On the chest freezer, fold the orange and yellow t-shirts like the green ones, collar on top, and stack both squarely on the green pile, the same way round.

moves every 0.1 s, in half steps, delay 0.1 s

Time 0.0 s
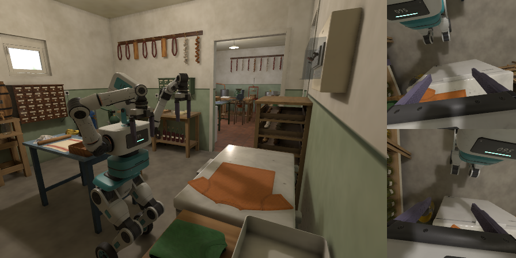C513 R431576506500600500548500588128e365527475 L483559567500600500548500588128e447520627

hold
R500496500 L500496500
R500484500e500484500 L500484500e500484500
R500470500e500468500 L500470500e500466500
R500458500e500458500 L500458500e500458500
R500450500e501458502 L500448500e501458496
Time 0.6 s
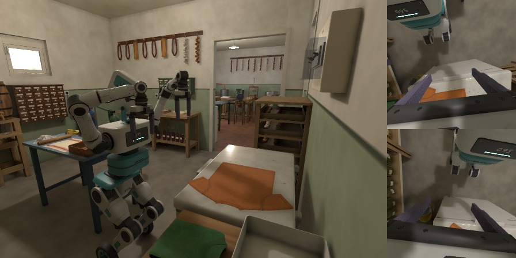C513 R431569506500600500548500588128e365522475 L483553567500600500548500588128e447515626

R500450500e501458502 L500450500e501460496
R500458500e500460500 L500460500e501460498
R500460500e500460500 L500460500e500460500
R500462500e500460500 L500462500e500460500
R500462500e500462500 L500462500e499460502
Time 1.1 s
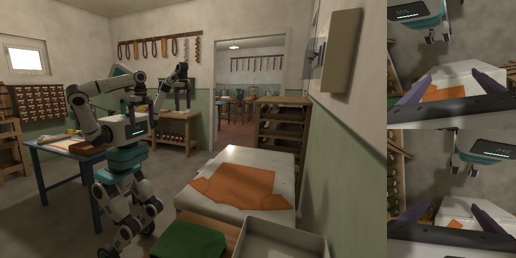C513 R431557506500600500548500588128e365510476 L483541567500600500548500588128e447503626

R500462500e500460500 L500460500e500460500
R500462500e500460500 L500460500e500460500
R500470500e499462498 L500470500e501460504
R500484500e499474496 L500486500e500470506
hold
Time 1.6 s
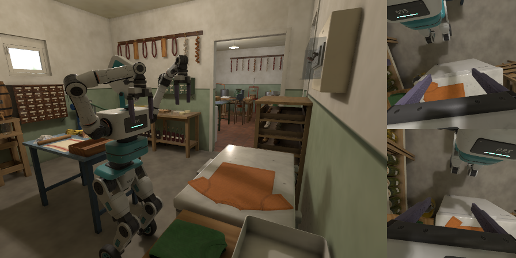C513 R431548506500600500548500588128e365501476 L483532567500600500548500588128e447494626

hold
hold
L500498500
hold
B503500500
B512500500
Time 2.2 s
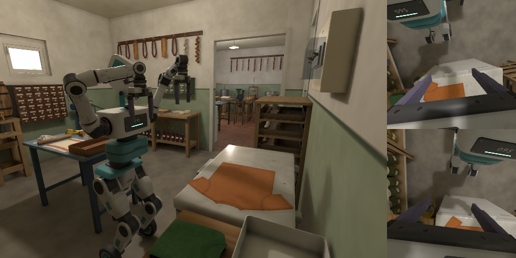C513 R431548506500600500548500588128e365500475 L483532567500600500548500588128e447493627

B524500500
B535500500
B545500500
B553500500
B559500501
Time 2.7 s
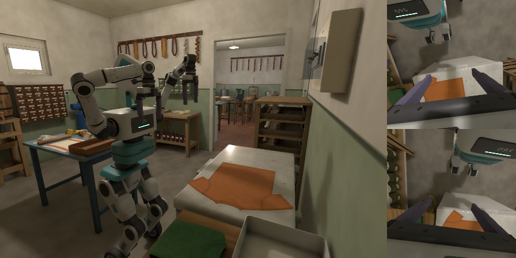C513 R450548496500600500548500588128e384500465 L502532557500600500548500588128e466493617

B562500501
B564500500
B563500500
B559500500
B554500500
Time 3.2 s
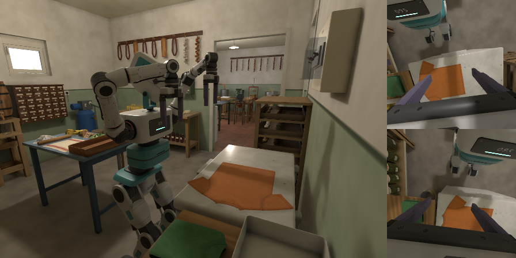C513 R481548479500600500548500588128e415500449 L533532541500600500547500588128e496493600

B547500500
B538500501
B527500501
B515500500
hold
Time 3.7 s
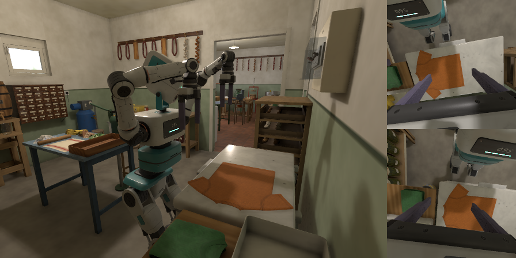C513 R498548470500600500547500588128e430500440 L549532532500600500547500588128e512493592

hold
hold
hold
hold
hold
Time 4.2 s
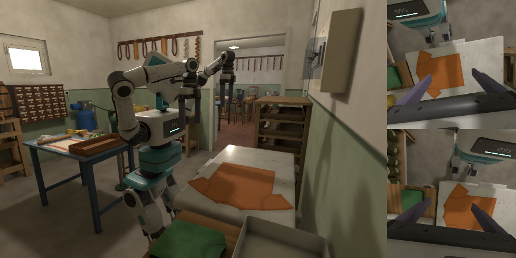C513 R497548470500600500548500588128e431500440 L549532532500600500547500588128e513493591

hold
R499502502500502500495 L500502500500498500495
R501504502500504500490 L501506502500496500490e508504508
R503508505500508500500 L501512504500494500500e513506514
R504512507500510500485 L500520506500492500485e512508518
R504516509500514500500 L502526507500490500500e515510521
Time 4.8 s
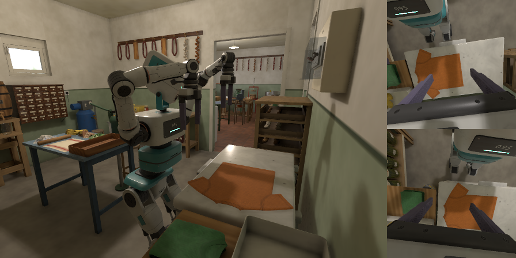C513 R498549471500600500552500586113e431500440 L549534532500600500544500590113e514494593

R505520512500520500495e506502500 L502530509500486500495e520512526
R506526514500524500500e509502498 L503536511500482500500e521514529
R508530517500526500495e512504495 L503542513499480502495e523518531
R509534519500530500500e517508492 L503550513500476500500e528522535
R509538519500534500495e519508493 L505554514500474500495e534528536
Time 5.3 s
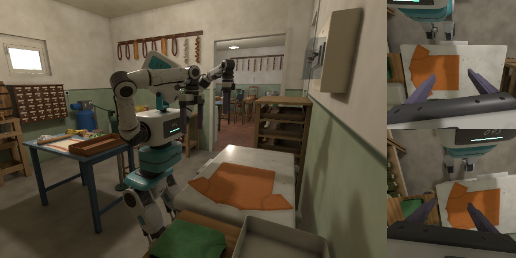C513 R500557475500600500571500570103e434501440 L550546536500600500526500597103e521499602

R509542519500536500500 L504558516500472500500e536534535
R509544519500536500495e514504502 L504558516500472500495e533534532
R507544519500538500500 L502558515500472500500e527530528
R508544517501538498495e515502500 L503558513500470500495e526530526
R508544517501538498500 L503558513499470502500
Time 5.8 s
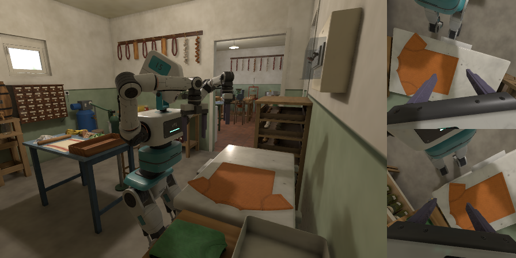C513 R502570481500600499591500541088e439501440 L551562540500600500499500600088e530507611

R508544517502536501495 L503558511499472502495
R506546516502536501500 L503558511500472500500e517526519
R506546514500538500494e519508499 L503558511500472500494e519530520
R505546512500538500500e521510498 L503558511500470500500
R505546512500538500495 L502556509500470500495e513522514
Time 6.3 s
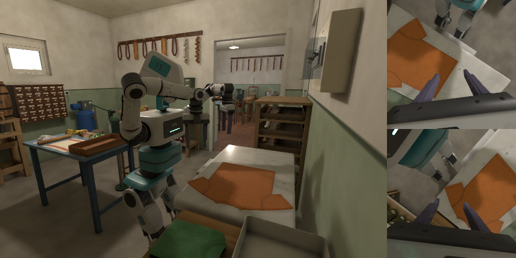C513 R504581485500600500600500509077e443502441 L552577543500600500474500597077e533513615

R505546512501538498500 L502556509500472500500
R505548512501538498495 L502556509500472500495
R504550509500536500500 L502556507500472500500e514522510
R504550507500536500495e526510503 L502556507500472500495e518530509
R504548507500538500500e527512499 L502558507500472500500e518532509
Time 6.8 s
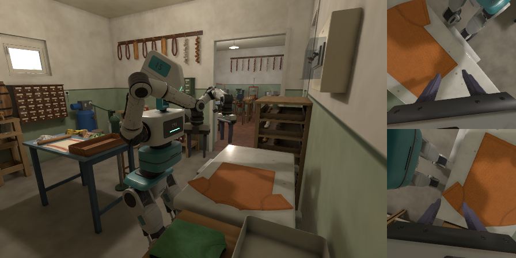C513 R505595487500600500596500473062e448501445 L552593545500600500448500585062e537519618

R504550507500538500495e523504513 L501556504500470500495e519536507
R502550507501538498500e521498520 L501554504500470500500
R502550507501536498495e521498522 L501556504500472500495
R501550504500536500500 L499554504500472500500e513526504
R501548502500536500495 L501552504498474499495e517536507
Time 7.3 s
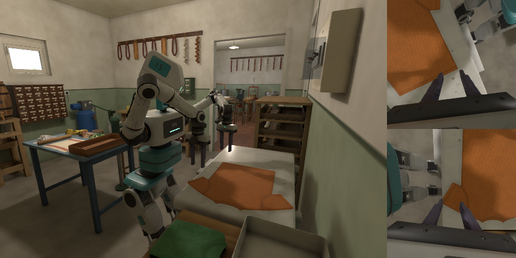C513 R506611489500600500578500438052e456502450 L552610546500600501424499565052e542528619

R503544503500532500500 L501546502498476499500e514528502
R501540502500528500495 L500540500500478500495
R499534502500524500500 L500536500500482500500e509520498
R500530500501520498495 L500530500500484500495e510526501
R500524500501516498500 L500522500500488500500e508520500
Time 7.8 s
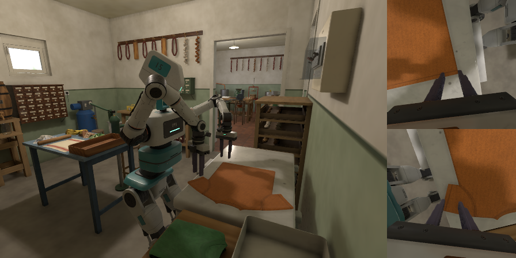C513 R506621490500600500561500420037e462503455 L553621547500600500414500550037e545534619

R500516500500512500495 L500518500500490500495
R500510500500508500500 L500512500
R500508500500504500500 L500508500500496500500
R500504500500502500500
hold
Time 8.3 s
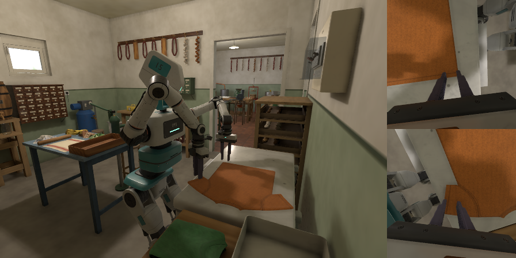C513 R506624490500600500553500415032e464503458 L553624547500600500410500544032e546537619

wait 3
R500502500 L502502501
R500506500 L502506501
R500510500 L500510500
R500514500 L500514500
R500516500 L500514500
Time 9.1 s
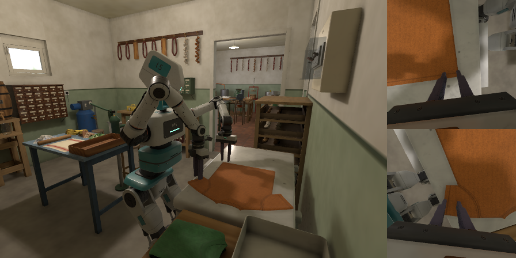C513 R506626490500600500553500415032e465504458 L553626547499600500410499544032e547537619

R500514500 L502514501
R500514500 L502514501
R500514500 L500514500
R500512500 L500512500
R500506500 L502508501
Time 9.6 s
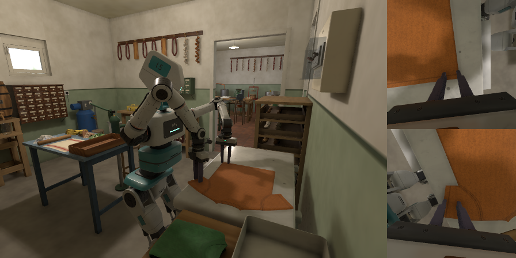C513 R506630490500600500553500415032e468505459 L553630547499600500410499544032e548539618

R500502500
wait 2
R500502500
L500502500
R500504500 L500504500
R500504500 L498504499
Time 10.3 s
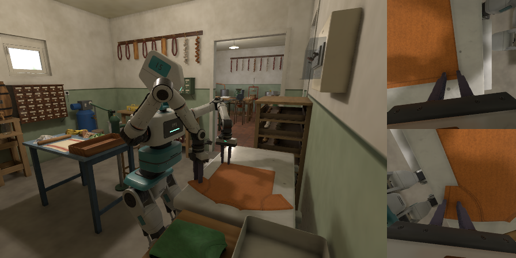C513 R506631490500600500553500415032e469506459 L553631547500600500410500544032e548539618

hold
L500502500
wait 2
R500502500 L500502500
R500504500 L500504500
hold
R500506500 L500506500e503512503
Le503512505
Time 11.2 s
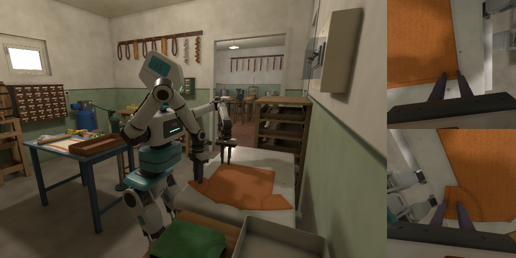C513 R506631490500600500553500415032e469506460 L553631547500600500410500544032e548540618

L500504500500500500500
hold
hold
R501504498500500500495 L502504499500500500496
R501504496500500500490 L502504499500500500490
R503504497500500500490 L502504499500500500490
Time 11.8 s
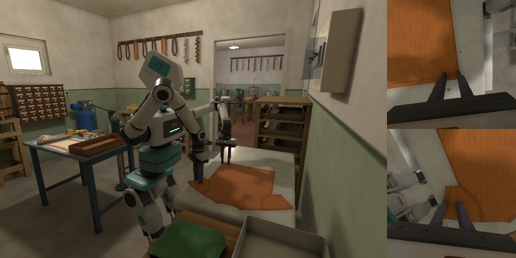C513 R506631490500600500553500415032e469506459 L553631547500600500410500544032e548541618

R503504497 L502504499499500502497
R504504495 L504504499
R502504494500500500494 L505504497500500500497
R502504494 L505504497
R501504496500500500490 L505504497500500500496
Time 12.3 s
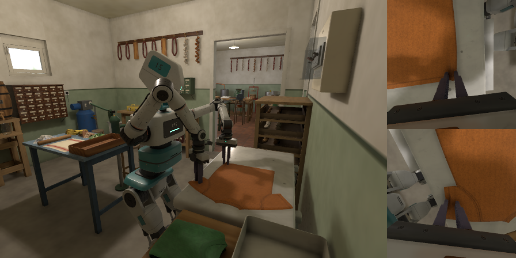C513 R507631489500600500553500415022e469506459 L554631546500600500410500544016e548541618

R504504495
R504504495500500500492 L504504499500500500494
R504504493498500499494 L507504498500500500494
R504504493 L509504496
R504504495499502502500
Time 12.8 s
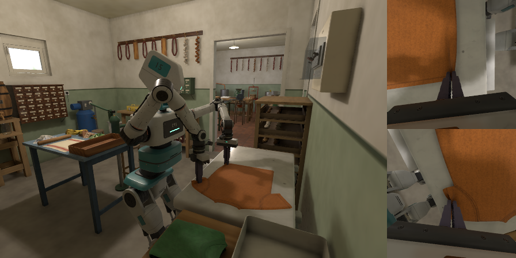C513 R507631488501600500554500416004e469507458 L555631546500600500410500544005e549541617

R501504496
R501504498500500500500
hold
hold
hold
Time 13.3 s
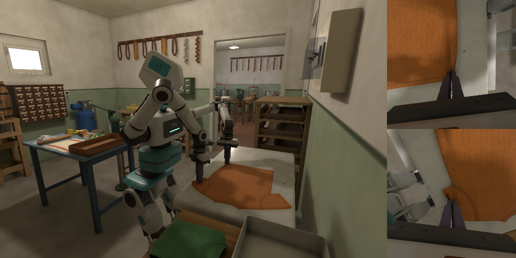C513 R508631487500600500553500415004e469507458 L556631546500600500410500544005e549541617

R501500498500498500500 L502502499501500502500
R501496498500496500500 L502500499
R503490497499494502500 L502496499501500502500
R507482498501490502500 L502492499503500505500
R511474497501486502500e490508470 L504490499504500507500
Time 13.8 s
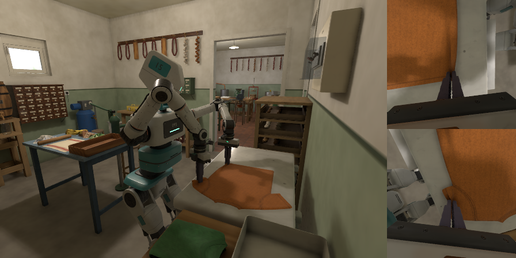C513 R509629487499600501557501418004e468507455 L556630546497600501410497544005e549541616

R515468492501484502500e490514462 L505488497504500509500
R520464489501482502500e491514464 L507484498505500512500
R524462488501478502500 L507482496507500512500
R528464487501478504500 L507484496507500512500
R531466484501478504500 L509486496505500512500
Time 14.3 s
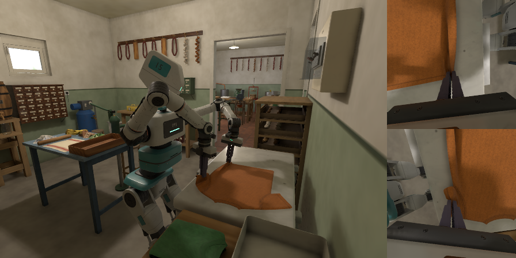C513 R514620484497600501570503429004e465510448 L558627545488599506411486543005e550540612

R535468485501478502500 L512488495507500512500
R538472483501478502500 L512488495507500512500
R541478480501478504500 L512488493505500512500
R541484480501478504500 L512490493505500512500
R543488481501476502500 L512494493507500512500
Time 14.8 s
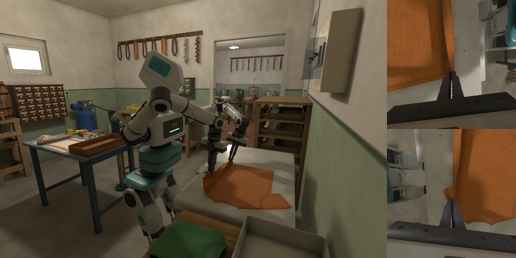C513 R524612480493600502584507445004e468515445 L561623543476596512413473542005e552541605

R543490479501478502500 L512496495507500512500
R543496479501478502500 L514498495507500512500
R543502481501478502500 L514498494505500512500
R543506481501478502500 L512502493505500512500
R543510481501478502500e531528517 L512504495507500512500
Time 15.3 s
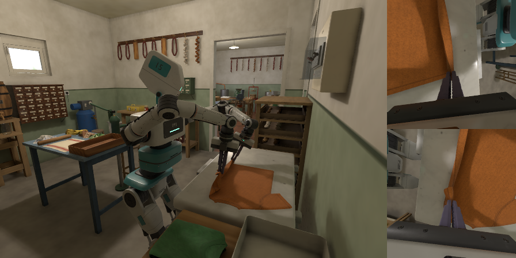C513 R537611473489599501594511467004e477524446 L565622541463591518418459540005e555544594

R541516480501478502500 L512506495507500512500
R536518483501478502500 L512506495505500512500
R521512491
R507504498500496500500
L500498500
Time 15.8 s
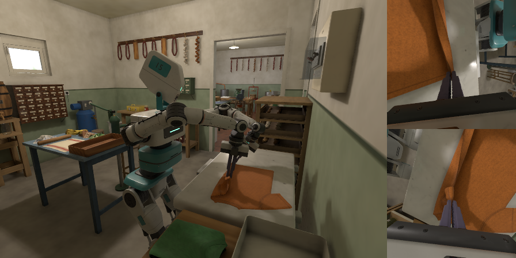C513 R544614470486599501597514481004e483531449 L567623540456587521422451538005e555548587

hold
L500500500502500501500
L500500500
hold
hold
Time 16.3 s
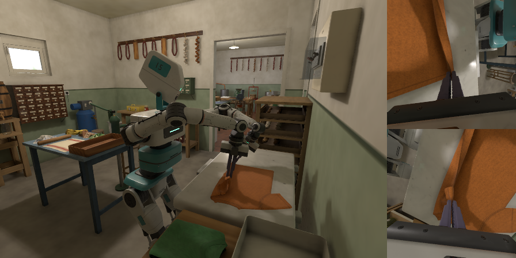C513 R544614470487599501597513481004e483531449 L567623540456587522422451538005e555548586

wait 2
R514512494500490500500 L504504499503500505500
R528524487501480502500 L509508496505500512500
R531532486501478504500 L510514494506500514500
R527532487501478502500 L507514496505500512500
R520530489501480502500 L505510497506500510500
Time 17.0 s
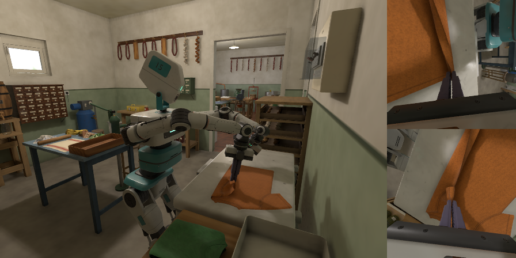C513 R550620467484599500599516497004e489539452 L569625539448582525426442536004e555554578

R517528492501482502500 L505510497506500510500
R512524495499484502500 L502510499504500507500
R509518496500488500500 L502506501503500505500
R504512499500492500500 L500504500503502505500
R502508499
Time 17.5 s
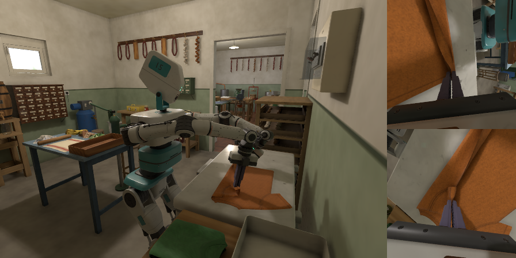C513 R553626466483598498598517510004e492546456 L569627539442577528431436534004e554560570

hold
L502500501
hold
hold
hold
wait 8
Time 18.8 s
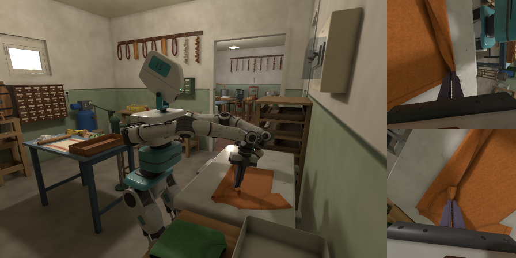C513 R553626465483598498598517510004e492546456 L570627539442577528431436534004e554561569

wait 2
R500500500500498500514 L498500499500498500514
L495496503
R500500500500500500520 L493492504500500500520
L491492504
R500500500500500500506 L493494502500500500505
L495494503
